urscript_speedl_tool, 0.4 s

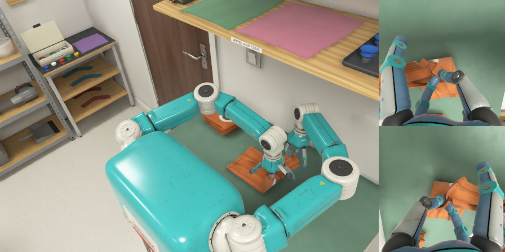R 289 958 797, -10 99 -2, -97 -11 -23, 0, tips 0 -1 122, 76 0 122, 0 12 122, -75 0 122. L 186 960 701, 6 100 4, -35 5 -94, 0, tips 0 -1 121, 76 0 122, 0 -12 122, -83 0 119. Base. Camera 1895, -10 68 73, 99 14 0

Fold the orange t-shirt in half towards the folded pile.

speedl(in_tool([-0.009, 0.007, -0.007, 0.00, 0.01, 0.01]), a=5) # right
rq_move(255) # right
set_thumb([0.000, 0.000, 0.000]) # right
set_index([0.000, 0.000, 0.000]) # right
set_middle([0.000, 0.000, 0.000]) # right
set_ring([0.000, 0.000, 0.000]) # right
speedl(in_tool([-0.011, -0.004, -0.009, -0.02, 0.03, 0.01]), a=5) # left
rq_move(255) # left
set_thumb([0.000, 0.000, 0.000]) # left
set_index([0.000, 0.000, 0.000]) # left
set_middle([0.000, 0.000, 0.000]) # left
set_ring([0.000, 0.000, 0.000]) # left
set_base([0.001, 0.000, 0.000])
